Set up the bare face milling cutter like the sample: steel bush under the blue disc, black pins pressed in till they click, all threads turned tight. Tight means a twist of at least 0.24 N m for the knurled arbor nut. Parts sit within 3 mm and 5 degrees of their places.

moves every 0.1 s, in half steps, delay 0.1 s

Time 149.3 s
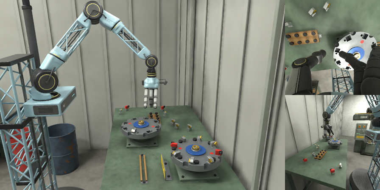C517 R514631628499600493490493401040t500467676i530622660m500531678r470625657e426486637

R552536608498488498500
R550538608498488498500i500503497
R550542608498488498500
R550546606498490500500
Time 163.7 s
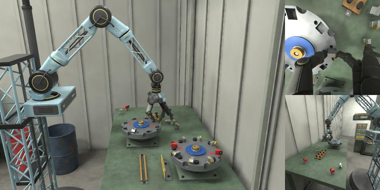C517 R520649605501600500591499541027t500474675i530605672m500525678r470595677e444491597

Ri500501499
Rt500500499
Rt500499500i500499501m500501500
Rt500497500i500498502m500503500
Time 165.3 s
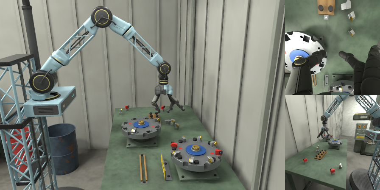C517 R533639614500600500600500498040t500467676i530618663m500531678r470623658e444492605

R580556551500572498500
R572558546500566498500i500505496
R561554539500556498500
R548550531501544496500
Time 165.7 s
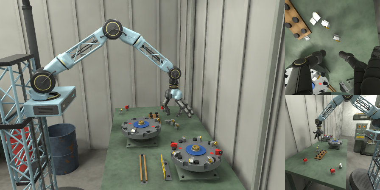C517 R551652625499600500583501444040t500467676i530623658m500531678r470624657e458514620

R532542518501528496500i500502498
R519534511500516498500
R508524503
R502516500500502498500
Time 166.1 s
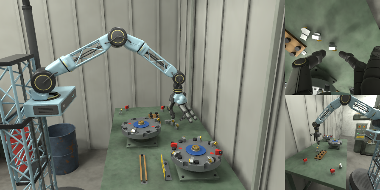C517 R556659628499600500574500432040t500467676i530623659m500531678r470624657e461522624

R500508500
hold
hold
hold
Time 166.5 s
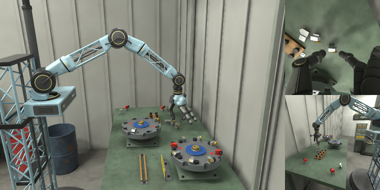C517 R556661628500600500573500432040t500467676i530623659m500531678r470624657e462523624

R498498498
hold
R500506498
R500516498
R500528498
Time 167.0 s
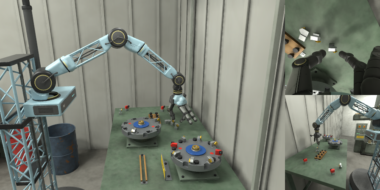C517 R556661628500600500573500432040t500467676i530623659m500531678r470624657e462523624

R498536498
R498536500t500503500i500502498m500497500
R500528500t500505500m500495500
R500518500
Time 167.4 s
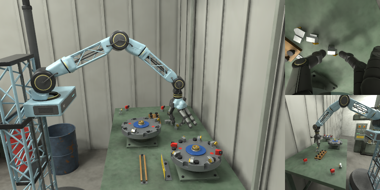C517 R556669628500600500573500432038t500468676i530623659m500529678r470624657e464528624

R500510500t500505500m500495500
Rt500505500m500495500
R500500500t500501500m500499500
Rt500508497i500501499m500487495r500497503
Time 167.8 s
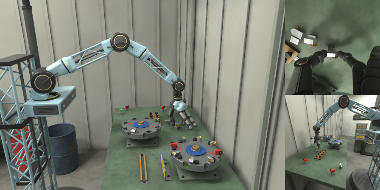C517 R556671628500600500573500432030t500472676i530622659m500526678r470624657e464529624

Rt500517494i500497502m500474489r500495505
Rt500523491i500493505m500465484r500493506
Ri500492506r500492506
R500496500t500523491i500495504m500466485r500492506
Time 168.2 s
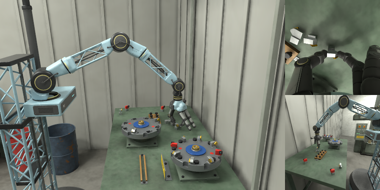C517 R556671628500600500573500432026t500474675i530613667m500524677r470619662e464529624

R500486500i500498501r500492506
R498470498r500492505
R491444491500502500500i500499500r500492505
R483420479500504500500i500495503r500492505
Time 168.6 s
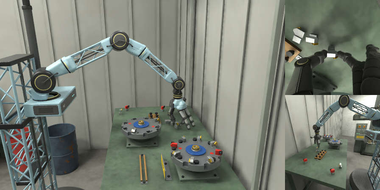C517 R555667627500600500573500432026t500474675i530608670m500524677r470609669e463527624

R469404461502508500500i500493504r500492505
R452404441502512500500i500493504r500492504
R440412425500514502500
R430424420500514502500i500496502
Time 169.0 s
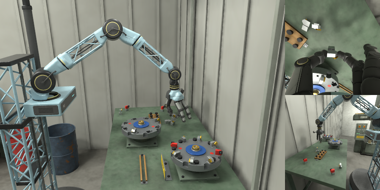C517 R548647618501600500568500427026t500474675i530602673m500524677r470599675e455510619

R425438413500516502500r500496501
R424448405500518502500
R420458402500518502500i500498501r500498501
R418466402500518502500
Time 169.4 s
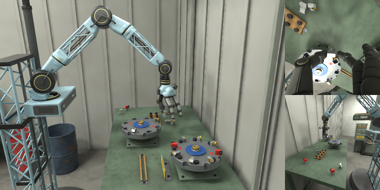C517 R532634599501600500559500419026t500474675i530599675m500524677r470594676e443492611

R416476402500518502500
R418488402500518502500
R424508409500516502500
R434526418500514502500
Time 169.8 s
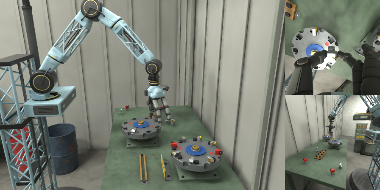C517 R514630578501600500548500412026t500474675i530598675m500524677r470595676e433481602

R457542446500510502500
R479546473
R493538493
R498522498
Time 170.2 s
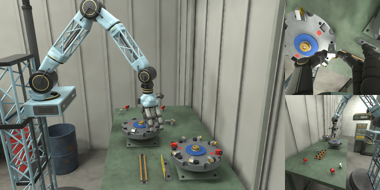C517 R506639568500600501543501410026t500474675i530598675m500524677r470595676e434481596

hold
R500500500
hold
hold
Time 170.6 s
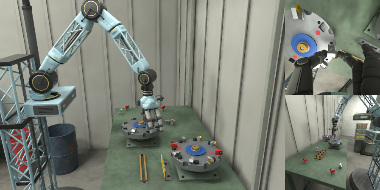C517 R506641568500600500543500410026t500474675i530598675m500524677r470595676e436483596

R500500500
R500502500498498500500
R502506502498496502500
R502508502
R500510500
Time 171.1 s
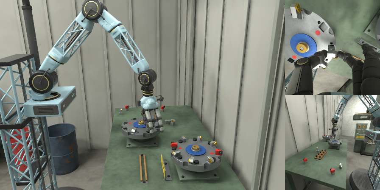C517 R506642568500600499544500410026t500474675i530598675m500524677r470595676e437484596

R498510500
R498510500
R500510500
R500510500
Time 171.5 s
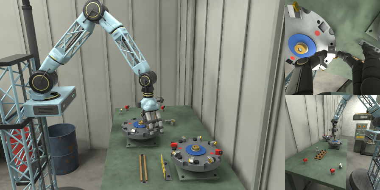C517 R506645568499600499544500410026t500474675i530598675m500524677r470595676e438485596

R500510500
R500510500
R500510500
R500510500
